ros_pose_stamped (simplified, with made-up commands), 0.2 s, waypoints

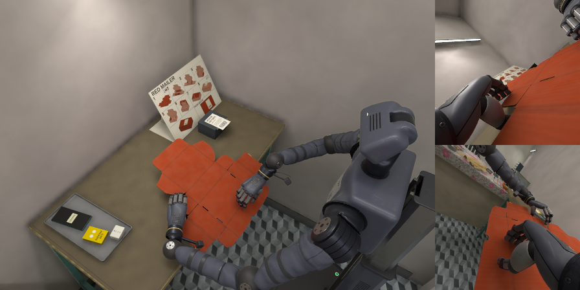R 418 16 818, 7 25 -97, 28 92 26, 42, tips 15 18 124, 21 76 125, 4 76 125, -12 77 122, -27 78 109. L 644 202 857, 50 -63 -59, -19 58 -79, 46, tips 15 -16 124, 21 -78 126, 4 -78 125, -12 -78 122, -27 -81 109. Base. Camera 135 765 2019, 36 -59 -73, -84 -54 2
right_pose: {position: {x: 0.4176, y: 0.0160, z: 0.8175}, orientation: {x: 0.147, y: 0.981, z: 0.128, w: 0.018}}
right_gripper: {position: 0.0422}
right_thumb: {thumb_x: 0.0149, thumb_y: 0.0183, thumb_z: 0.1244}
right_index: {index_x: 0.0210, index_y: 0.0756, index_z: 0.1254}
right_middle: {middle_x: 0.0041, middle_y: 0.0755, middle_z: 0.1253}
right_ring: {ring_x: -0.0124, ring_y: 0.0766, ring_z: 0.1218}
right_little: {little_x: -0.0273, little_y: 0.0783, little_z: 0.1090}
left_pose: {position: {x: 0.6442, y: 0.2020, z: 0.8566}, orientation: {x: -0.202, y: 0.868, z: -0.410, w: 0.192}}
left_gripper: {position: 0.0464}
left_thumb: {thumb_x: 0.0151, thumb_y: -0.0161, thumb_z: 0.1241}
left_index: {index_x: 0.0209, index_y: -0.0775, index_z: 0.1256}
left_middle: {middle_x: 0.0042, middle_y: -0.0776, middle_z: 0.1254}
left_ring: {ring_x: -0.0124, ring_y: -0.0784, ring_z: 0.1217}
left_little: {little_x: -0.0272, little_y: -0.0806, little_z: 0.1090}
base: {forward: 0.0000, left: 0.0000, turn_left: 0.000}

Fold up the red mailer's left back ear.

right_pose: {position: {x: 0.4194, y: 0.0165, z: 0.8373}, orientation: {x: 0.138, y: 0.984, z: 0.112, w: 0.017}}
right_gripper: {position: 0.0431}
right_thumb: {thumb_x: 0.0154, thumb_y: 0.0180, thumb_z: 0.1249}
right_index: {index_x: 0.0209, index_y: 0.0754, index_z: 0.1255}
right_middle: {middle_x: 0.0041, middle_y: 0.0754, middle_z: 0.1249}
right_ring: {ring_x: -0.0124, ring_y: 0.0764, ring_z: 0.1217}
right_little: {little_x: -0.0273, little_y: 0.0782, little_z: 0.1090}
left_pose: {position: {x: 0.6436, y: 0.1937, z: 0.8565}, orientation: {x: -0.202, y: 0.868, z: -0.410, w: 0.192}}
left_gripper: {position: 0.0474}
left_thumb: {thumb_x: 0.0157, thumb_y: -0.0154, thumb_z: 0.1236}
left_index: {index_x: 0.0209, index_y: -0.0777, index_z: 0.1256}
left_ring: {ring_x: -0.0124, ring_y: -0.0782, ring_z: 0.1216}
left_little: {little_x: -0.0271, little_y: -0.0804, little_z: 0.1090}
base: {forward: -0.0002, left: 0.0000, turn_left: 0.000}
